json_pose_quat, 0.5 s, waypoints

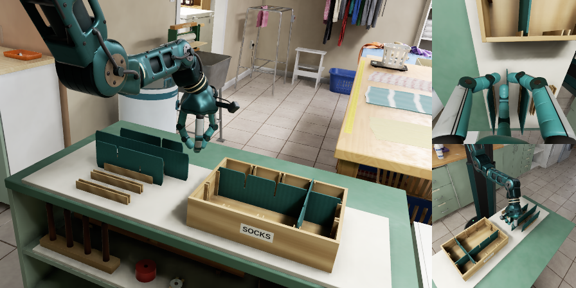R 378 385 122, 1 -1 -100, -89 -47 -1, 16, tips 0 -17 152, 14 8 152, -14 8 152. Base. Camera 259 -479 524, 18 89 -41, 98 -15 9
{"arm": {"position": [0.378, 0.385, 0.122], "rotation": [0.001, 0.856, -0.517, 0.007], "gripper": 0.016, "thumb": [0.000, -0.017, 0.152], "index": [0.014, 0.008, 0.152], "middle": [-0.014, 0.008, 0.152]}, "base": [0.000, 0.000, 0.000]}

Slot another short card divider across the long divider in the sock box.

{"arm": {"position": [0.264, 0.502, 0.115], "rotation": [-0.001, 0.963, -0.268, 0.000], "gripper": 0.017, "thumb": [0.000, -0.017, 0.153], "index": [0.014, 0.007, 0.152], "middle": [-0.014, 0.007, 0.152]}}
